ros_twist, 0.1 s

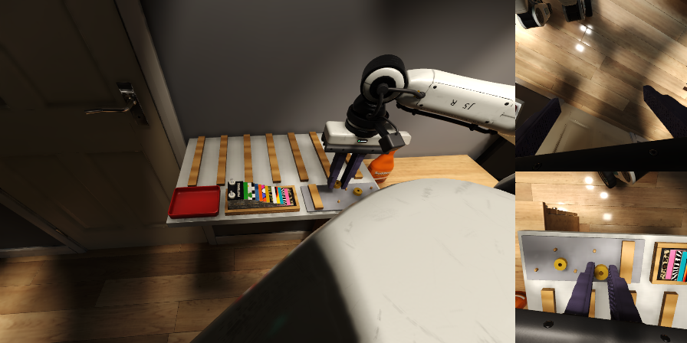R 259 -428 64, 1 0 -100, 68 73 0, 21. L 405 245 254, 0 0 -100, 0 100 0, 128. Base. Head -40 46. Camera 131 -52 457, 53 -45 -72, -65 -76 0

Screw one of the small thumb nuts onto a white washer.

right_twist: {linear: {x: 0.150, y: 0.151, z: 0.141}, angular: {x: 0.03, y: 0.05, z: 0.35}}
right_gripper: {position: 0.013}
left_twist: {linear: {x: 0.000, y: 0.000, z: 0.000}, angular: {x: 0.00, y: 0.00, z: 0.00}}
left_gripper: {position: 0.128}
cmd_vel: {linear: {x: 0.000, y: 0.000}, angular: {z: 0.00}}
head: {pan: 0.00, tilt: 0.00}
